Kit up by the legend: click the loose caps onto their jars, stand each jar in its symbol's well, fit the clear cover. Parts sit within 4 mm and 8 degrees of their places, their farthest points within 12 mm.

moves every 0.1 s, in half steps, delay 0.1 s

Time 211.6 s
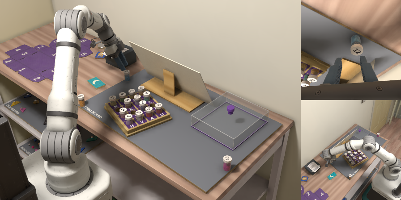C536 R461731636539592491521500598035e426639556

R505518508
R500506500
hold
hold
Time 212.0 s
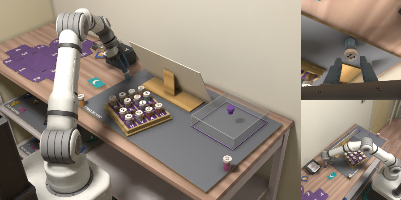C536 R461733637540591492522499598035e426641558

hold
R500512500
R500526500
R500528500
R500518500
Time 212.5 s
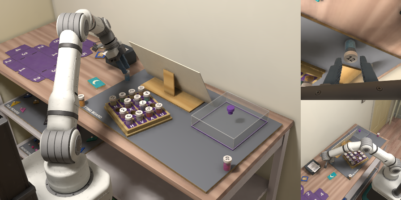C536 R461736637540591492522499598035e426642559

hold
hold
hold
R500500498500500502488
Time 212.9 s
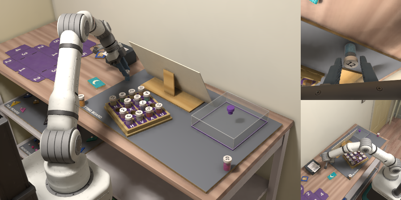C536 R461738637540591492522499598035e426643559

hold
R500500500
hold
hold
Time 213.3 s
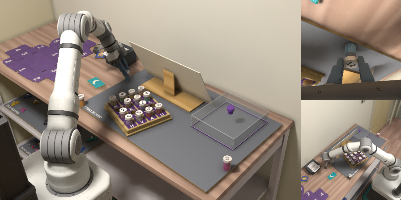C536 R461738637539592492522500598027e426643559

hold
R498494498
R498470496
R493442491
R487424467
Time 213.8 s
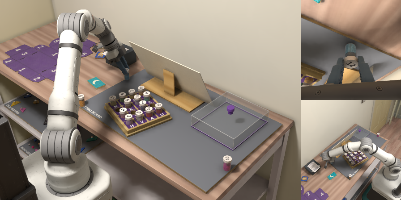C536 R461732636539592492522499598027e426640557

R482420441
R484434417
R487454401
R488478393
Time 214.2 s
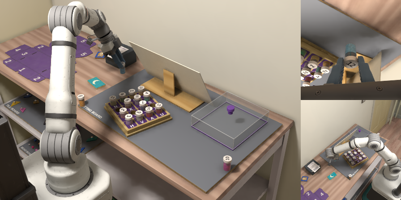C536 R457718618539592492522499598027e423627541

R489490388498502500500
R493498386
R495500388
R495500388
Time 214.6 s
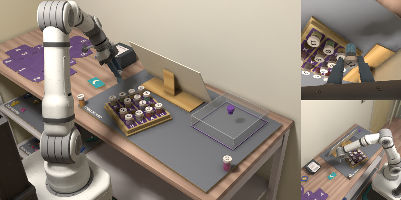C536 R456718597539592492522499598027e421617522

R495502388
R498512390
R499524400
R499542430
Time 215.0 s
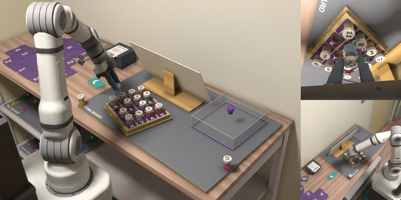C536 R455721573539592492522499598027e420612506

R499552464
R499542488
R500522496
R500506498
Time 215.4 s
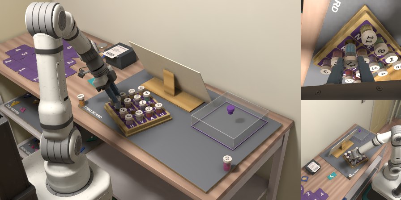C536 R455729570539592491522500597027e420612507

hold
R500500502
hold
R500502500
R500512500
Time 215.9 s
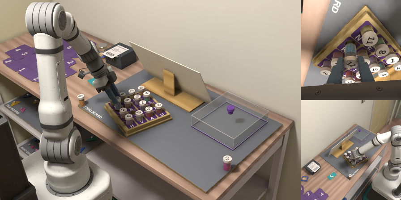C536 R455729570539592491522500597027e420612508

R500526500
R500530502
R500528500
R498516500
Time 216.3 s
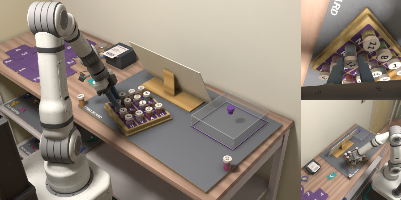C536 R455734570539592491523500597027e421613512

hold
R500500500
hold
R500500500500500500510
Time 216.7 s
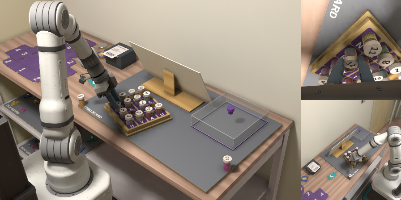C536 R455735570539592491522500597027e421613512

R500500500500500500508
hold
hold
R500494500
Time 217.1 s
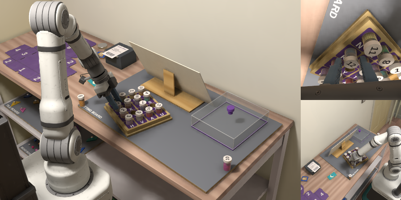C536 R455735570539592491522500597035e421613513

R494474503500498504500
R483454510501496510500
R446458525504492518500
R412476545504488526500
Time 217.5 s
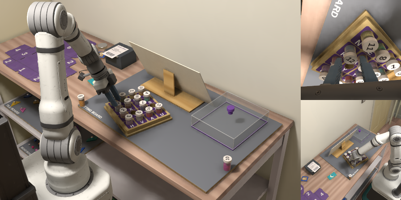C536 R453729571535593493521500598035e420612507

R393494554503488530500
R391500557503488530500
R389506555505488532500
R390512553505488530500
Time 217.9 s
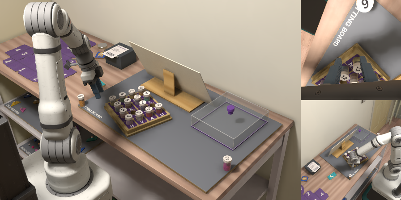C536 R431728582516599497512501599035e417613511

R410520545504490526500
R435526534502492518500
R465524517501496510500
R486516505
